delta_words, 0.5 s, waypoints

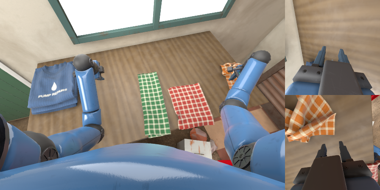R 587 671 453, 8 100 5, 9 4 -100, 43. L -254 614 471, 2 91 42, 14 41 -90, 44. Base. Camera 1549, 0 88 47, 100 0 0

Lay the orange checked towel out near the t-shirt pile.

R right 27 down 19 away 4 tipnear 1 cw 6 tipleft 1 L right 0 B500500500
